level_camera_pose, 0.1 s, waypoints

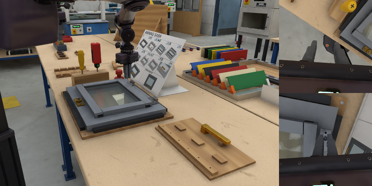R -62 377 1172, 0 100 0, 76 0 65, 8. L -404 185 1189, 0 100 0, 81 0 -58, 40. Base. Camera 452, 0 37 93, 100 0 0
R485594543500600500576500565008 L399546547500600500581500442040 B500500500

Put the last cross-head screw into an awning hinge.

R484596544500600500576500565000
